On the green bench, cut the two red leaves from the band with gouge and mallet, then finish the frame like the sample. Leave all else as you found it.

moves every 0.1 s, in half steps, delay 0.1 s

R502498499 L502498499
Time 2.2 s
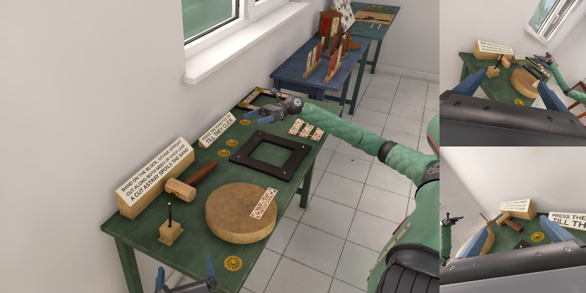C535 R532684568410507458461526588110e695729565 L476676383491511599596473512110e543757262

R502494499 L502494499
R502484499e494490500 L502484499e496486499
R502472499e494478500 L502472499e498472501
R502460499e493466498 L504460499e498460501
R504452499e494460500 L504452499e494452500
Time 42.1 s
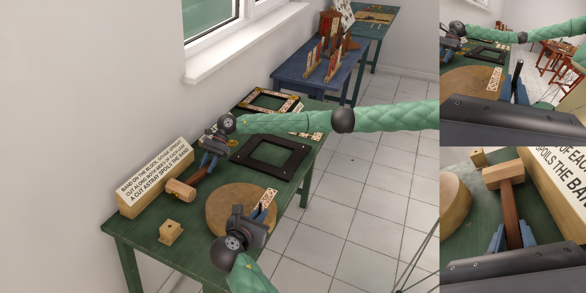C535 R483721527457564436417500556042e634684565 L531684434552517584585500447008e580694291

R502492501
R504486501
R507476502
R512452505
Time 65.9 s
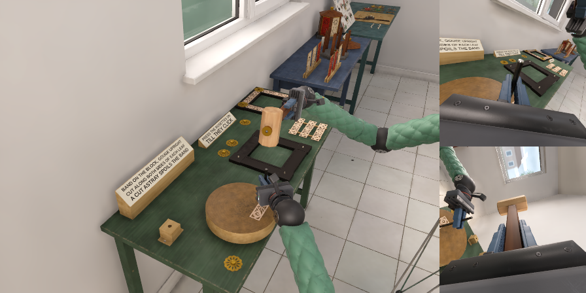C535 R555653506451494413503400506030e688717576 L535689479477516596597500523008e582714310

R507648508531500486500e541494519
R506460505485498506500e485518477
R500348494470500511490e441502478
R501324498467500514490e433496478
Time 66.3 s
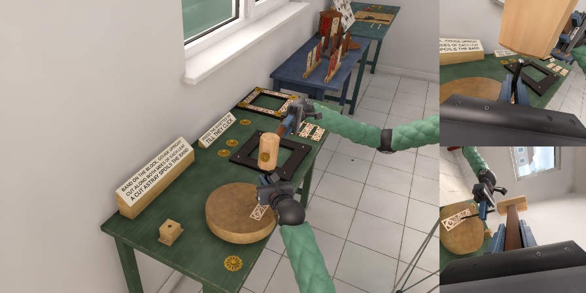C535 R555650506452487413506401512030e689719574 L535689479477516596597500523008e582713309

R503516497507500496490e501490510
R505704503549500477490e558478541
R513648515535500485500e548488528
R518470518489498505500e499512488
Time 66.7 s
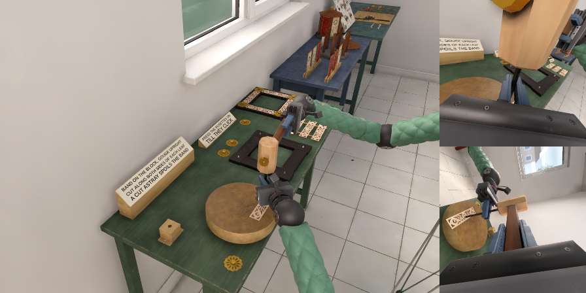C535 R556663507451497413502400502031e694718577 L535689479477517596597501523008e581713309

R510436505490498501490e480492502
R507460502500498500490e484484509
R504492501502500499490e492494502
R505496503500500500490e493500496
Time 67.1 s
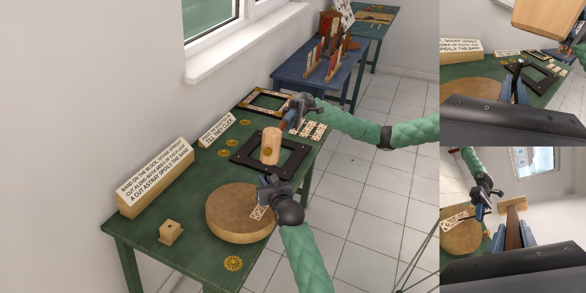C535 R557655508453494412502400505030e693716578 L535689479477516596597500523008e581714309

R502498501500500500500e493504492
Re493508490
R504496499
hold
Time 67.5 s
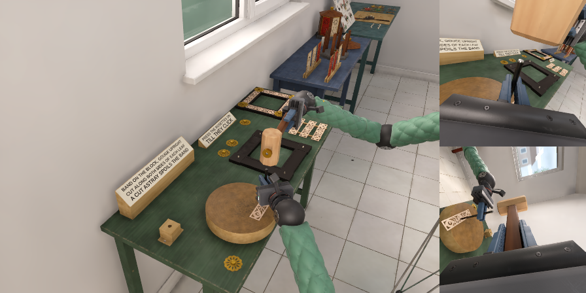C535 R557656508452496412502400504030e693715578 L535689479477516596597500523008e582713309

hold
L502496499
R502496499495500504500 L504488501500502500500
L507480502500514500500
L511476503500526500500
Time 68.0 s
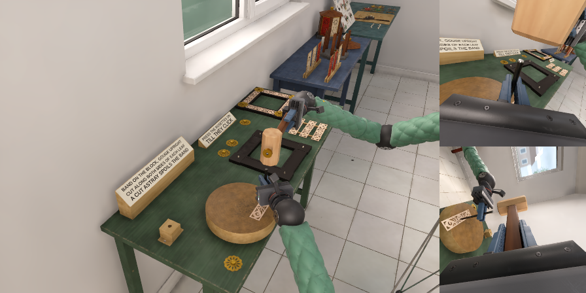C535 R557656508453495412502400504030e693716578 L536688479478516596598500522008e578710308

L508484500498530501500
L507492496498528501500
L505496496498526501500
L508494498500526500500
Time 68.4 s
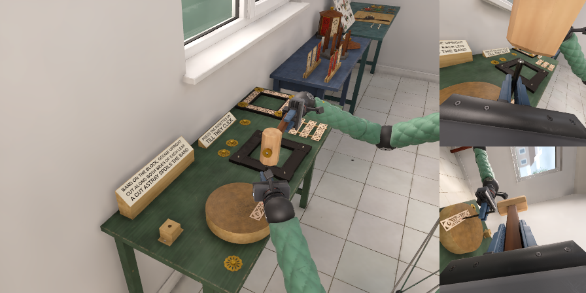C535 R557656508453495412502400505030e693716578 L536686479497517599600500503008e566688302

L510494499500528500500
R502494501 L513496500500536500500
L516496497500556500500
L519496494499572498500
